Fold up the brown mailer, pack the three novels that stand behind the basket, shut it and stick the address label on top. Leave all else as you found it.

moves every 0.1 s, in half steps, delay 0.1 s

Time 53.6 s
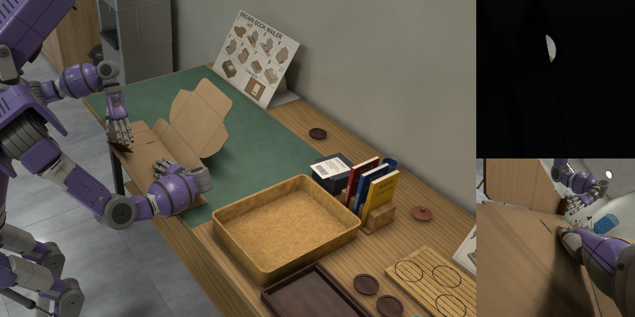C538 R457788576490592538433466565028t549606574i527644597m504653601r483645597e427743498 L400765628495599511458488590030t555396574i527357598m504346601r483358602e328735633

R486514488 L487502491 B509500500
R486514488 L490500490 B509500500
R490514490 L491500492 B508500500
Li500500499
L498500499i500499499
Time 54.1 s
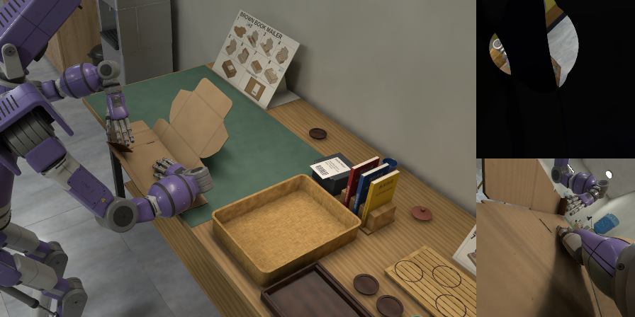C538 R457788577490592538433466565028t549606574i527644596m504653601r483645597e427745497 L401765628495599511458488590030t555396574i527357598m504346601r483358601e328736634

Ri499490510
Rt504497502 Li500499499
hold
Li501499499
Rt503498502
Rt504498502 Li501500499
Rt502499502 Li501499498
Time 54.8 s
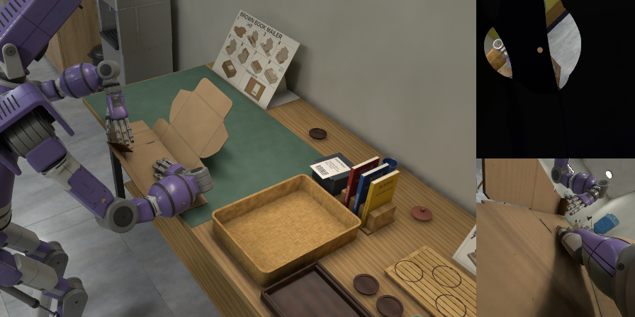C538 R457788577490592538433466565028t549605574i527644596m504653601r483645597e428745497 L400765628495599511458488590031t555396574i527356596m504346601r483358601e328736634

Rt502498502
Rt501499502 Li501500500
R502500501500500500500 L497504505498494499500i500501501
L490510515494480498500
R502502501t502499501 L481512524491468496500
